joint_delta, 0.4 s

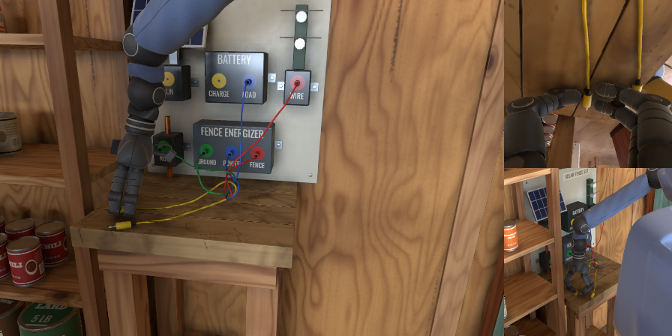R joints 97 9 -120 100 -53 14 -39, 629 128 775, -21 13 -97, -76 -65 8, 21, tips 0 -22 158, 15 21 159, -15 21 160. Torso joints 674. Camera 160 -465 1093, 83 48 -29, 50 -86 2

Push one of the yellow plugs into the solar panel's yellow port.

R499501500499502500497487t500506500i500494501m500493500
